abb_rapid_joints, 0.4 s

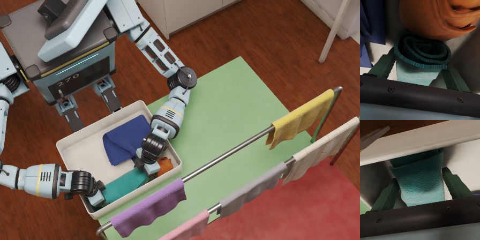R joints 100 38 -100 95 -96 66 -31, 502 -161 818, 0 16 -99, -100 2 0, 78. L joints 75 20 -66 86 -112 77 -36, 505 19 814, -1 -39 -92, 100 -2 0, 78. Torso joints 444. Base. Camera 1148 -119 2372, -43 23 -87, 53 85 -4
T_ROB_R: MoveAbsJ [100.0,37.8,-99.6,94.6,-96.3,65.8,-31.4], vmax, fine, tool0;
T_ROB_R: g_MoveTo 78.1;
T_ROB_L: MoveAbsJ [75.1,20.3,-65.7,85.7,-111.9,76.8,-36.2], vmax, fine, tool0;
T_ROB_L: g_MoveTo 78.4;
Set_torso [443.6];
Set_base [0.0,0.0,0.0];

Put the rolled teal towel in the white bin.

T_ROB_R: MoveAbsJ [103.6,39.7,-97.5,98.0,-93.7,70.0,-30.5], vmax, fine, tool0;
T_ROB_L: MoveAbsJ [77.7,23.3,-63.7,90.7,-109.1,80.8,-33.6], vmax, fine, tool0;
Set_base [0.0,-0.2,0.0];
